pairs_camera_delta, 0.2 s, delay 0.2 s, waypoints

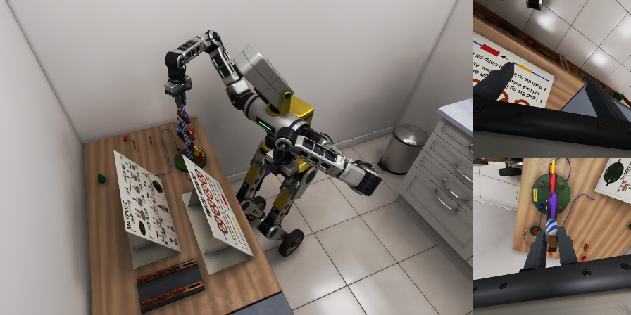R -247 -238 1320, -1 70 71, -63 55 -55, 18. L 154 88 1075, 0 70 72, 66 54 -53, 110. Base. Camera 1147, -1 -70 -72

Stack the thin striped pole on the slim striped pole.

R: position x=+0 y=+5 z=+5 rotation rx=+0.3 ry=+0.7 rz=-0.6 grip=-18 | L: position x=-1 y=+0 z=+0 | base forward=+0 left=+0 turn_left=+0.0
